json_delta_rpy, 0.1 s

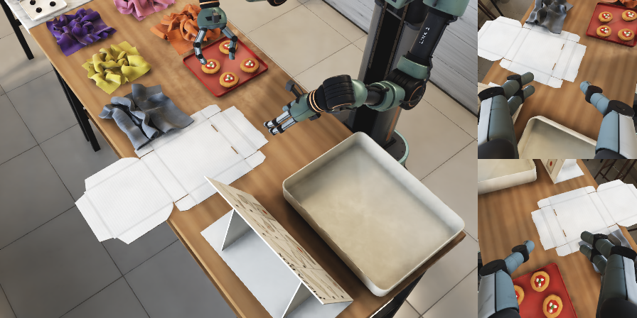R 571 -150 1023, 29 58 -76, 94 -34 10, 72, tips 0 -45 145, 12 44 146, -12 44 146. L 571 150 1022, 29 -58 -76, -94 -34 -10, 72, tips 0 45 146, 12 -44 147, -12 -44 147. Base. Camera 1172 825 2133, -32 -47 -82, -80 59 -3

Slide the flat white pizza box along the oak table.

{"right": {"position": {"x": 0.0, "y": 0.0, "z": -8.9}}, "left": {"position": {"x": -0.1, "y": 0.3, "z": -8.7}, "grip": 0.58}}
